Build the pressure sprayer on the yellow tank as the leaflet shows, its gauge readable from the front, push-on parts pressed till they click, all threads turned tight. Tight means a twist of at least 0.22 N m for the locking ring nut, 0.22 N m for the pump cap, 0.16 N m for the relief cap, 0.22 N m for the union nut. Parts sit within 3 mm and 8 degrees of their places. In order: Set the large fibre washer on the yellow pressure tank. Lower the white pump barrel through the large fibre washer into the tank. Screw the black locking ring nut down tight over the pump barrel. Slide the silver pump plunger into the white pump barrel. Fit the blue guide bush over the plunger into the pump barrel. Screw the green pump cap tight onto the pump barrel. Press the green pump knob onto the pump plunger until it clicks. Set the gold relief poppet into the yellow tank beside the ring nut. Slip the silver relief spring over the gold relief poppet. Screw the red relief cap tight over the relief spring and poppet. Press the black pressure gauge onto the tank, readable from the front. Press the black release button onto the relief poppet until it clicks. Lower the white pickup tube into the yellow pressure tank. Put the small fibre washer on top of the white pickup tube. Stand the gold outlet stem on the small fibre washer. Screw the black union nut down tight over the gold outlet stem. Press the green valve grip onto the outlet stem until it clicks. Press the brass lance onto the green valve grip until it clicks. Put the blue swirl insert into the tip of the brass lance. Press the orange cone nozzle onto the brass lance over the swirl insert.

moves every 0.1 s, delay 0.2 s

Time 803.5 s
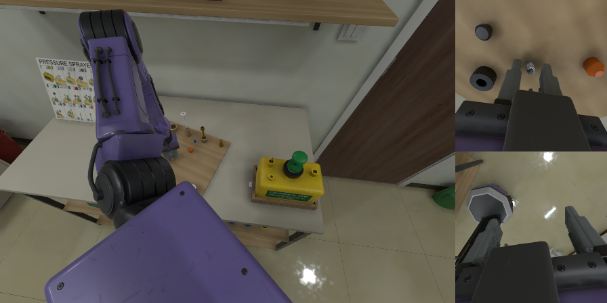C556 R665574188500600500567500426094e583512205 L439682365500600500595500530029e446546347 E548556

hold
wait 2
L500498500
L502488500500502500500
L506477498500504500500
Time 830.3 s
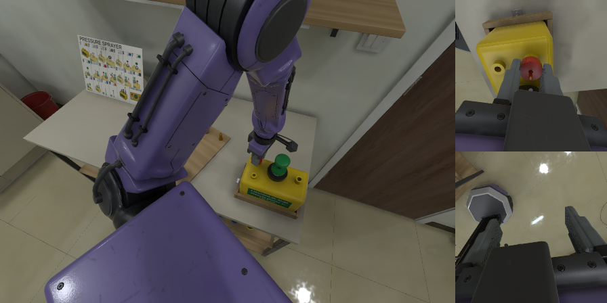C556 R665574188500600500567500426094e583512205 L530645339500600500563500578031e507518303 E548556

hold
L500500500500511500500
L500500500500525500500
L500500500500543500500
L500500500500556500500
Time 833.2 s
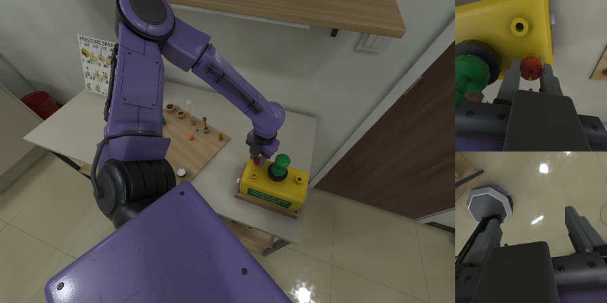C556 R665574188500600500567500426094e583512205 L530646339500600501431500572031e465539346 E548556

hold
hold
L501500500500500500500
hold
hold
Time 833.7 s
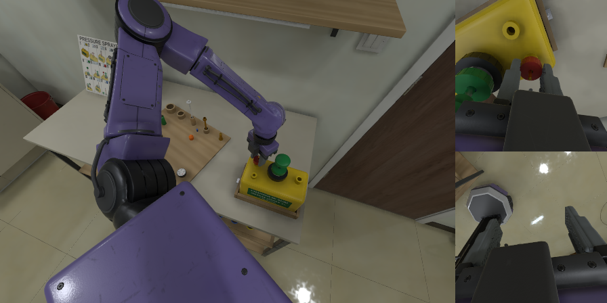C556 R665574188500600500567500426094e583512205 L530646339501600500443500582031e463541348 E548556

hold
L501500499500488500510
L501501499500474500509
L500501498499457500500
L500501499499444500500e514483491
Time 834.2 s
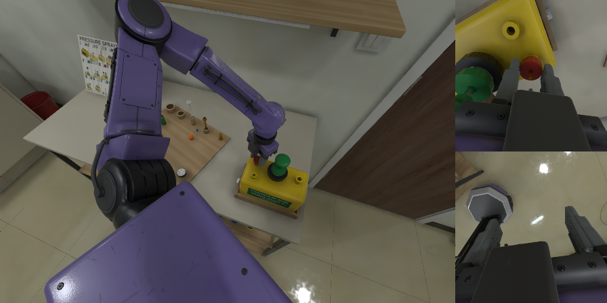C556 R665574188500600500567500426094e583512205 L530646339501600501441500581041e463541347 E548556

L499500499500437500500
L499500500500434500500e518479486
L499500500500434500500
L500500500500433500500
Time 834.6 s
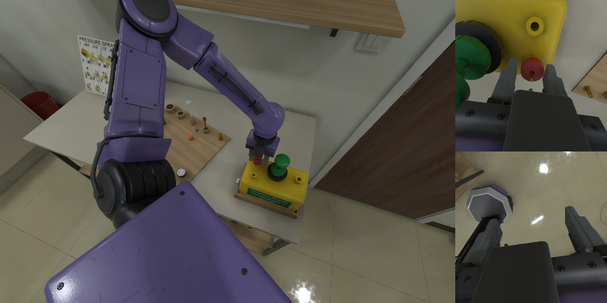C556 R665574188500600500567500426094e583512205 L530646339501600500405501532040e467535344 E548556

L500499500500433500500
L500499500500433500500e523481479
L500499500500434500500
L499500500499434500500
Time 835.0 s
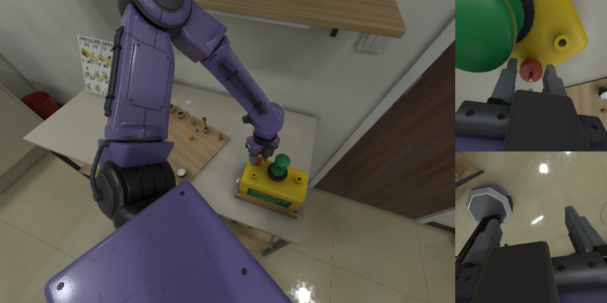C556 R665574188500600499567500426094e583512205 L530646338500600500412501453040e475527337 E548556

L499500500499434500500
L500500500500434500500
L500500500500434500500
L500500500500434500500
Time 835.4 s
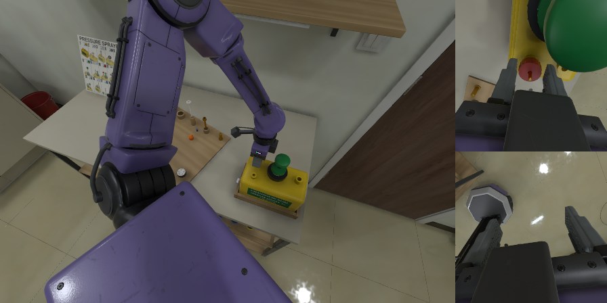C556 R665574188500600499567500426094e583512205 L530646339500600500475500403040e483521330 E548556

L499500500500434500500
L500500500500434500500
L500500500500434500500
L500500500500434500500
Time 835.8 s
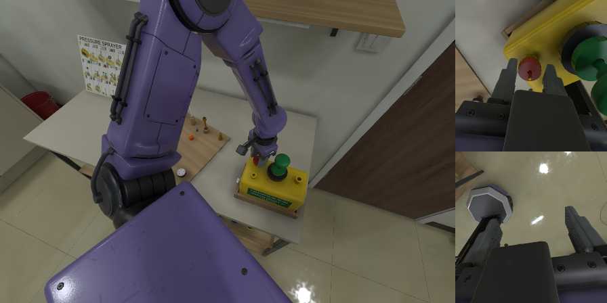C556 R665574188500600500567500426094e583512205 L530646339500600500553500415040e492518321 E548556

L500500499500434500500
L500500500500434500500e515499483
L500500500500434499500
L500500500500436499500
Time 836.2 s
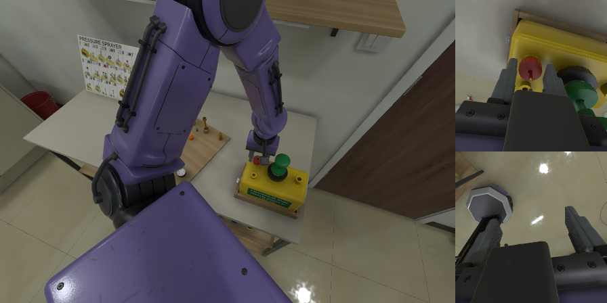C556 R665574188500600499567500426094e583512205 L530646338500600500598500481040e499517313 E548556

L499500500500446500500
L500499500500459500500
L500500500500476500500
L500500500500489500500
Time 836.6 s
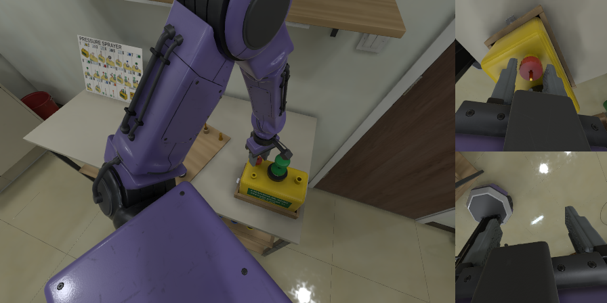C556 R665574188500600499567500426094e583512205 L530646338500600500583500556040e504517307 E548556

hold
hold
hold
L500500499500512500485
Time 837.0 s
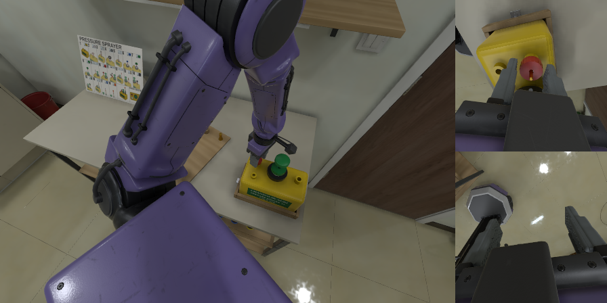C556 R665574188500600500567500426094e583512205 L530646339500600500569500572040e506518305 E548556

L500500499500525500500
L500500499500542500500
L500500500500555500500
L500500500500563500500
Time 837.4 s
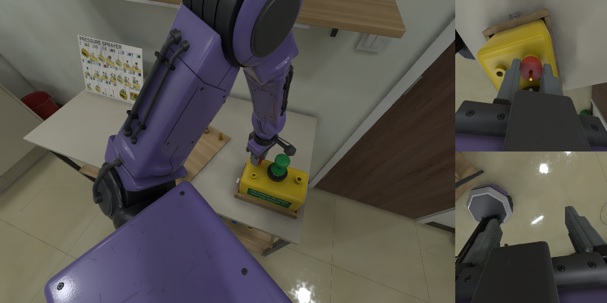C556 R665574188500600500567500426094e583512205 L530646338500600500578500563031e505518306 E548556

L500500500500566500500
L500500500499566500500
L500500500499566500500
L500500500499566500500
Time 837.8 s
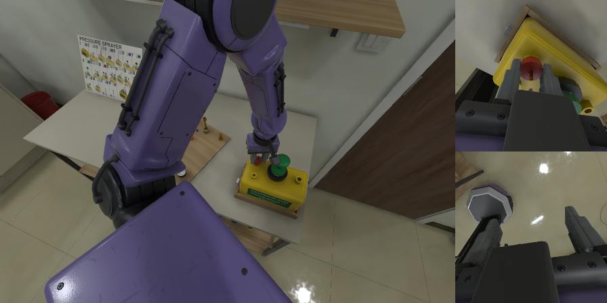C556 R665574188500600500567500426094e583512205 L530646338500600501600500497031e500517312 E548556

L500500500500566500500
L501500500500566500500e478506524
L501500500500566500500
L501500499500566500500
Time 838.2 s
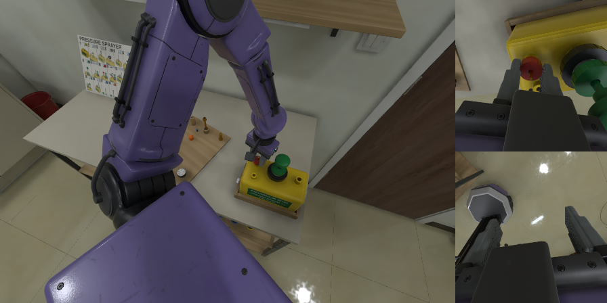C556 R665574188500600500567500426094e583512205 L530646338500600500566500425031e494518319 E548556

L501500499500567500500
L501500499500567500500
L501500499500566500500
L501500500500566500500e472519526
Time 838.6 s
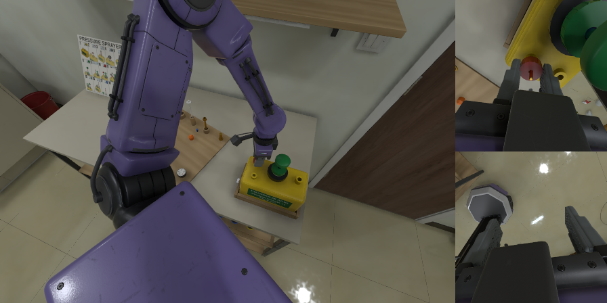C556 R665574188500600500567500426094e583512204 L530646338500600500490500401031e486520327 E548556

L501500500500566500500
L501500500499566500500
L501500499499566500500
L501500499499566500500
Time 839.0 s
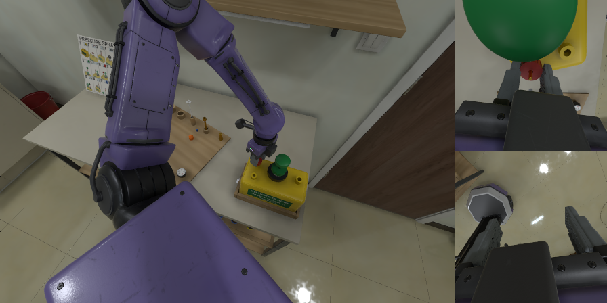C556 R665574188500600500567500426094e583512204 L530646339500600501420500440031e477526336 E548556

L501500499500566500500e478524518
L501500499500566500500
L501500499500565500500
L500500499499555500500
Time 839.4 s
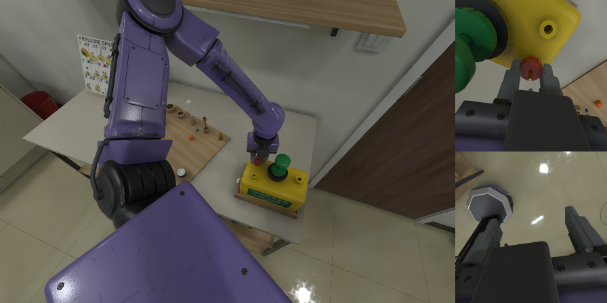C556 R665574188500600500567500426094e583512204 L530646339500600501401500517031e469534343 E548556

L500500499500542500500
L500500499500525500500
hold
hold
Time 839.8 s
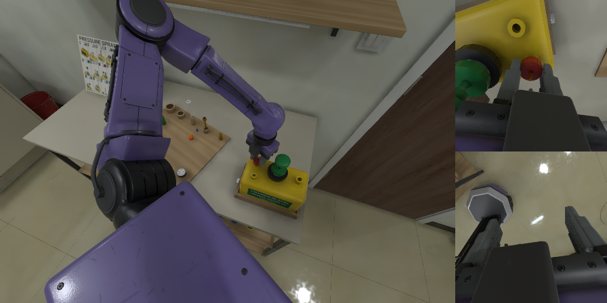C556 R665574188500600499567500426094e583512204 L530646338500600500435500576031e463540347 E548556

hold
hold
hold
L500500499500489500510e501499500
L500500499500475500509
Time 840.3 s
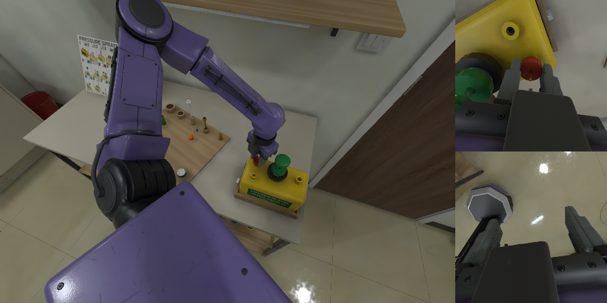C556 R665574188500600499567500426094e583512204 L530646339501600500443500582031e463541347 E548556

L500500500500457500500
L500499500500445500500
L500499500500437500500e515481488
L500499500500434500500
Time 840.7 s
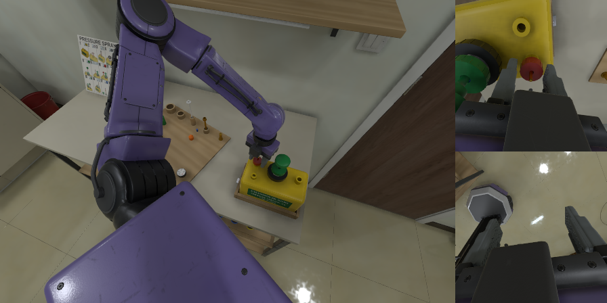C556 R665574188500600499567500426094e583512205 L530646338500600500419500558040e464539346 E548556

L500500500499433500500
L500500501500433500500
L500500501500434500500
L499499500500434500500e523480480
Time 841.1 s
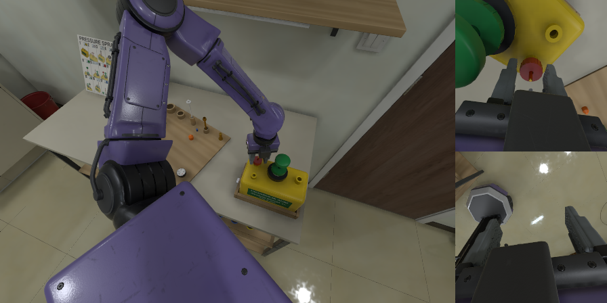C556 R665574188500600499567500426094e583512205 L530646338500600500402500481040e470532342 E548556

L500499500500434500500
L499500500500434500500
L500500500500434500500
L500499500500433500500
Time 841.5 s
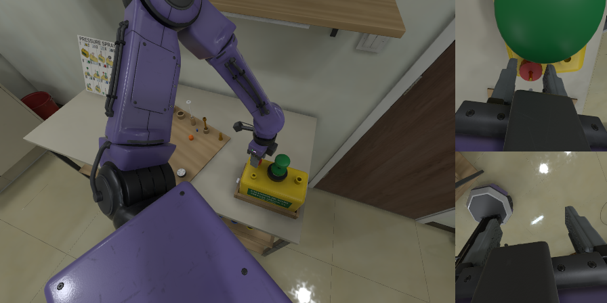C556 R665574188500600499567500426094e583512205 L530646338500600500446500416040e479525334 E548556

L500499500500433500500
L500500500500434500500
L500500500500434500500
L500500500500434500500
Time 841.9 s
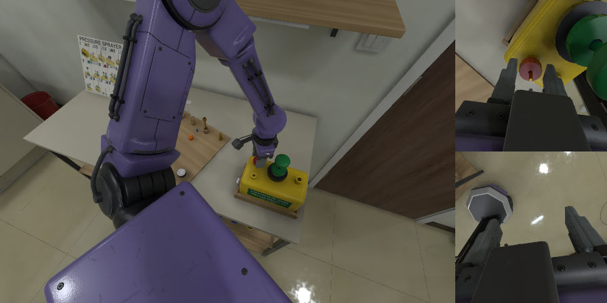C556 R665574188500600499567500426094e583512205 L530646339500600500526500403040e488519325 E548556

L500500500500434500500e516497481
L500500500500434500500
L499500500500434499500
L499499500500434499500
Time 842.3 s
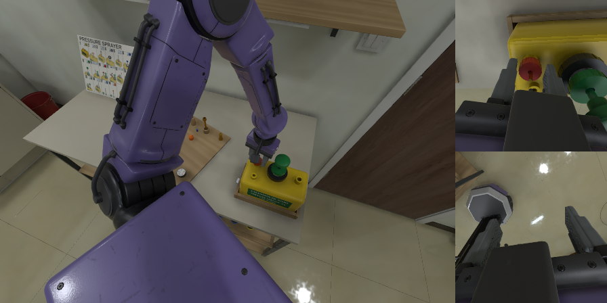C556 R665574188500600499567500426094e583512205 L530646339500600500588500453040e496517317 E548556

L499499500500434500500
L501499499500436500500
L501500500500445500500
L501500500500458500500
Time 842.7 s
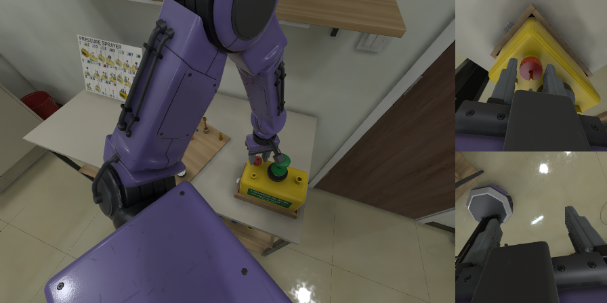C556 R665574188500600499567500426094e583512205 L530646338500600500595500532040e501517310 E548556

L500500500500475500500
L499500500
hold
hold
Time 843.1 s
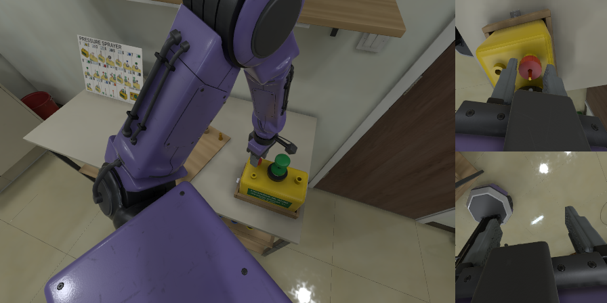C556 R665574188500600500567500426094e583512205 L530646338500600500569500573040e506518305 E548556

L500500500
L500500500500502500485
L500500500500512500500
L500500500500525500500
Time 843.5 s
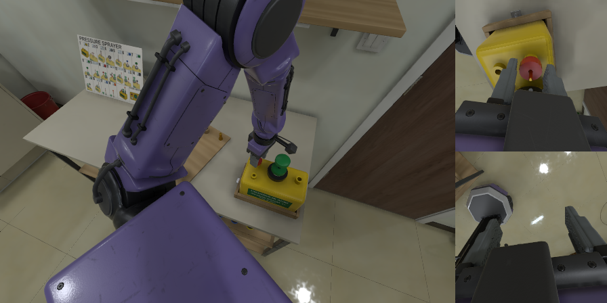C556 R665574188500600500567500426094e583512205 L530646338500600500568500573038e506518304 E548556

L500500500500542500500
L500500500500555500500
L500500500500563500500
L500501500500566500500
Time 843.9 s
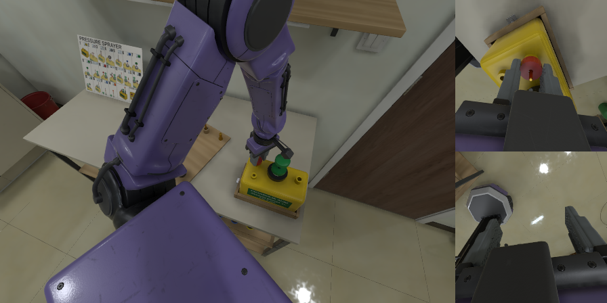C556 R665574188500600500567500426094e583512205 L530646338500600500589500545031e504517307 E548556

L500501500499566500500
L500501500499566500500
L500501500499566500500e479503525
L501501500500567500500
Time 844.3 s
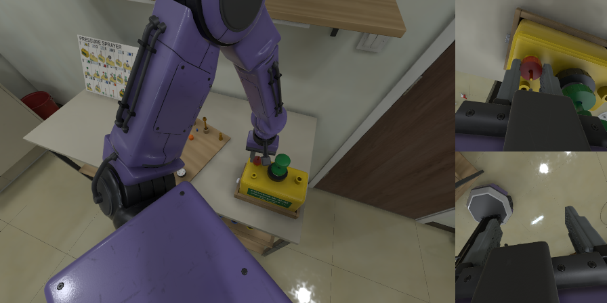C556 R665574188500600500567500426094e583512205 L530646339500600501594500467031e498517314 E548556

L501501500500567500500
L501501500500566500500
L501501500500566500500e476510526
L501501500500566500500
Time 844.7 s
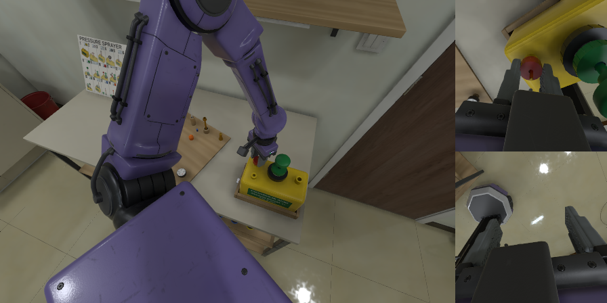C556 R665574188500600500567500426094e583512205 L530646339500600500540500408031e491518322 E548556

L501501500500567500500
L501501500500566500500
L501501500500566500500
L501501500500566500500e474521524
